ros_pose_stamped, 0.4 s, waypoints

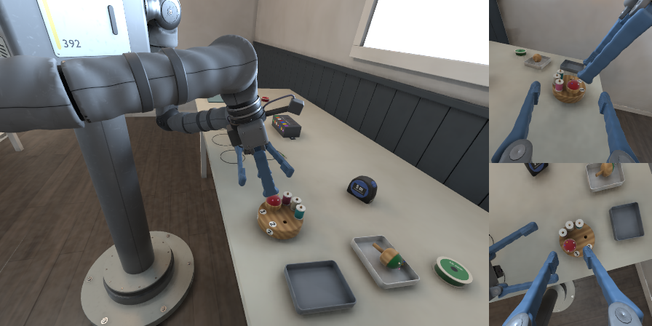R 592 94 120, 26 26 -93, 70 -72 0, 54. L 558 157 84, 81 -50 -32, -53 -85 -1, 124. Camera 778 -276 415, -48 70 -53, 79 60 8
right_pose: {position: {x: 0.5917, y: 0.0937, z: 0.1200}, orientation: {x: -0.910, y: -0.370, z: -0.172, w: 0.071}}
right_gripper: {position: 0.0536}
left_pose: {position: {x: 0.5583, y: 0.1569, z: 0.0835}, orientation: {x: 0.779, y: -0.225, z: 0.564, w: 0.156}}
left_gripper: {position: 0.1240}

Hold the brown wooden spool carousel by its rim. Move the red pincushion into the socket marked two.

right_pose: {position: {x: 0.5943, y: 0.0971, z: 0.1100}, orientation: {x: -0.911, y: -0.369, z: -0.170, w: 0.067}}
left_pose: {position: {x: 0.5635, y: 0.1531, z: 0.0743}, orientation: {x: 0.781, y: -0.212, z: 0.565, w: 0.159}}
